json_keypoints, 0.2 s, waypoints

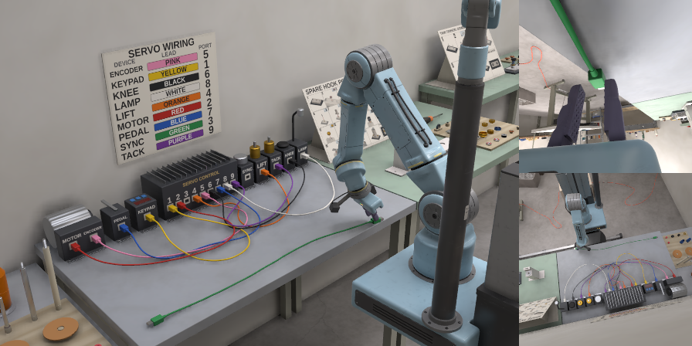R 383 -108 833, -11 -41 -91, 96 -27 0, 25. Base. Camera -606 1180 1705, 69 -59 -41, -66 -75 -3
{"arm": {"points": [396.1, -58.5, 941.9, 361.0, -101.4, 833.2, 404.1, -113.6, 833.2]}, "base": [0.0, 0.0, 0.000]}

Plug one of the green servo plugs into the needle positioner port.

{"arm": {"points": [393.7, -66.8, 927.1, 358.6, -109.5, 818.3, 401.6, -121.8, 818.5]}, "base": [0.0, 0.1, 0.000]}
